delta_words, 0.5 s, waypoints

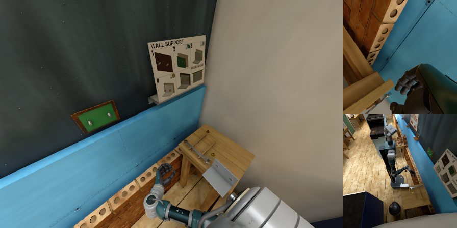R 5 723 324, 77 7 64, -60 44 67, 23, tips 15 28 124, 21 66 125, 4 66 125, -13 66 122, -27 68 110. Base. Head -32 40. Camera 1541, 0 64 76, 100 0 0

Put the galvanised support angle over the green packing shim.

R right 106 down 11 near 47 tipnear 20 cw 8 tipright 29 open 1t500499500i500499500m500501500r500500500l500500500 B500500501 E504500
